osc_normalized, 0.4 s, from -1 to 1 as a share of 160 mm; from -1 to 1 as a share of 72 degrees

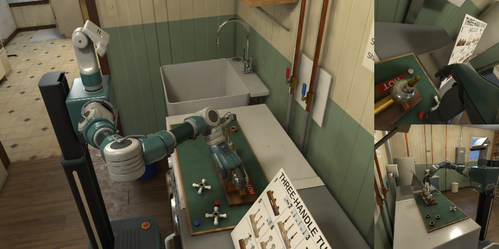R 503 -374 139, 0 -2 -100, 47 -88 2, 84, tips 15 -2 124, 24 96 126, 6 96 125, -10 41 66, -21 39 59. Base. Camera 296 -1163 903, 8 83 -55, 99 -13 -6

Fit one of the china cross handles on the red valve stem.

[-0.127, -0.109, -0.149, 0.001, -0.002, 0.215, -0.74, 0.000, 0.000, 0.000, 0.000, 0.000, 0.000, 0.000, 0.000, 0.000, 0.000, 0.000, 0.000, 0.000, 0.000, 0.000, 0.000, 0.000, 0.000]
